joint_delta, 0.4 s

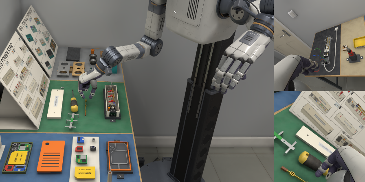R joints -9 10 -14 111 -21 -75 50, 438 -231 63, 0 0 -100, 85 -53 0, 7, tips 15 31 125, 16 62 125, 6 44 74, -10 40 66, -22 39 60. L joints -9 75 41 120 78 -89 19, 428 455 466, 0 0 -100, -100 0 0, 96, tips 15 12 123, 21 -106 124, 4 -106 125, -13 -107 122, -28 -104 102. Torso joints 879. Base. Camera 1131 881 846, -58 -65 -49, -78 62 10

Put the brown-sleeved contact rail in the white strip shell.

R521522468445504527548499t500500499i500500500m500500499r500500500l500500500 B500500500
